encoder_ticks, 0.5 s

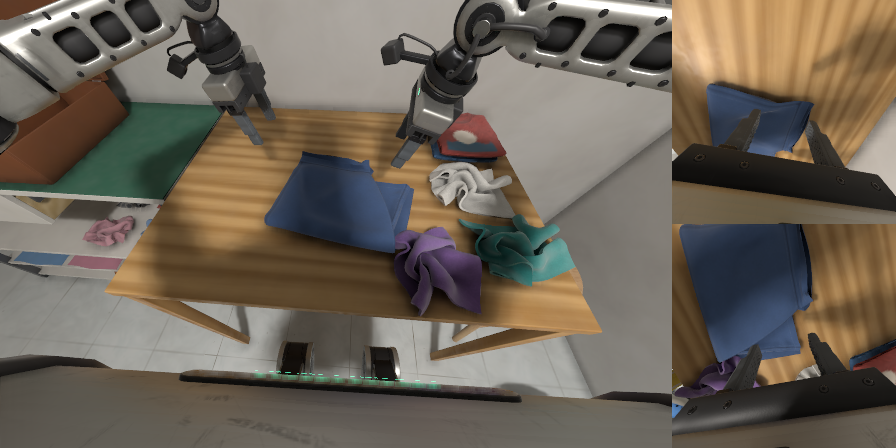R joints 98 39 -93 101 -88 74 -18, 487 -102 152, 20 22 -96, 97 -18 16, 65. L joints 88 39 -79 83 90 -87 -58, 539 178 153, 12 -19 -97, 97 -18 16, 64. Torso joints 318. Base. Head 3 55. Camera 112 4 420, 57 3 -82, 5 -100 0
3164,2487,989,3195,1047,2891,1844,65,3050,2497,1154,2993,3074,1054,1387,64,318,0,0,2048,2081,2674

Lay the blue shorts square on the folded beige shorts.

3202,2562,1011,3313,1098,2959,1892,73,3070,2580,1174,3095,3111,985,1416,68,319,0,0,2048,2083,2674
